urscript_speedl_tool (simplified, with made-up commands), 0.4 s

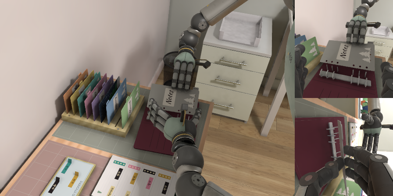R 154 667 881, -18 32 -93, -6 -95 -31, 0, tips 0 -7 144, 23 7 146, 0 7 146, -23 7 146. L 121 637 722, -5 16 99, 100 8 4, 126, tips 0 76 145, 23 -74 147, 0 -74 147, -23 -74 147. Base. Camera 747, 4 63 77, 100 -6 0

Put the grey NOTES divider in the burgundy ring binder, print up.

right: speedl(in_tool([0.004, -0.038, 0.019, 0.03, 0.00, 0.01]), a=5)
right: rq_move(255)
right: set_thumb([0.000, 0.000, 0.000])
right: set_index([0.000, 0.000, 0.000])
right: set_middle([0.000, 0.000, 0.000])
right: set_ring([0.000, 0.000, 0.000])
left: speedl(in_tool([0.000, 0.000, 0.000, 0.00, 0.00, 0.00]), a=5)
left: rq_move(0)
left: set_thumb([0.000, 0.000, 0.000])
left: set_index([0.000, 0.000, 0.000])
left: set_middle([0.000, 0.000, 0.000])
left: set_ring([0.000, 0.000, 0.000])
set_base([0.000, 0.000, 0.000])
